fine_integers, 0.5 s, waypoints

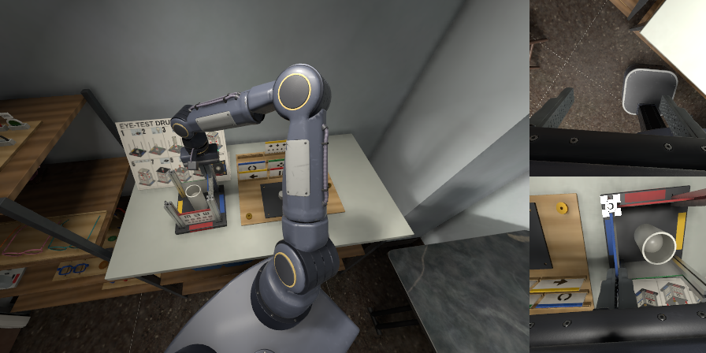R 489 -197 1051, 0 -1 -100, 52 85 0, 2. L 423 331 1173, 0 0 -100, 0 -100 0, 110. Base. Head -42 52. Camera 29 -50 1602, 46 -41 -79, -67 -74 0
48931,-19690,105062,8562,30214,-77,196,42348,33116,117336,31408,-1,-30,11000,0,0,0,-7365,9069

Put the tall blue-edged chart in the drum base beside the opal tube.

48983,-19747,96199,8560,30187,-64,0,42340,33116,117336,31409,0,-15,11000,1,0,-1,-7360,9068
